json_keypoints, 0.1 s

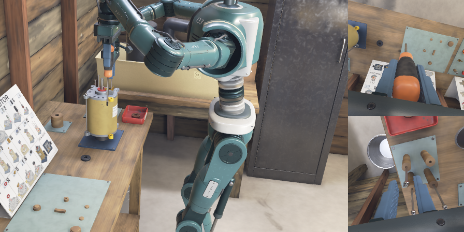R 507 -266 185, 0 -1 -100, 0 100 -1, 25. L 382 299 453, 2 0 -100, 1 100 0, 29. Base. Camera 61 1607 921, 7 -90 -43, -99 -11 7
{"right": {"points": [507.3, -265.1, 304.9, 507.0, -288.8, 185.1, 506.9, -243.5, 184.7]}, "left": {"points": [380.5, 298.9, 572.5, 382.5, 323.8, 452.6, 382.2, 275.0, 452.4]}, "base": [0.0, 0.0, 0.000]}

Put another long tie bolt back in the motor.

{"right": {"points": [507.3, -265.2, 305.0, 506.9, -276.4, 185.1, 506.9, -256.0, 184.9]}, "left": {"points": [380.5, 298.8, 572.7, 382.4, 309.7, 452.8, 382.3, 289.0, 452.7]}, "base": [0.0, 0.1, 0.000]}
